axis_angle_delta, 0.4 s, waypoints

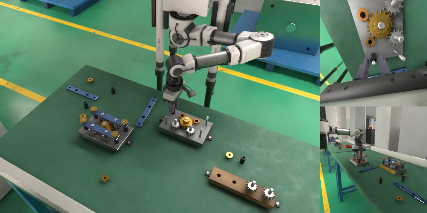R 553 50 70, 0 0 -100, 99 -16 0, 27. Base. Camera 1297 241 887, -65 -22 -73, -31 95 -1

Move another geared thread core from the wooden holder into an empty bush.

position: 0.0 0.0 5.5; rotation: 0.63 0.63 0.45 0.1
base: 0.0 0.0 0.0
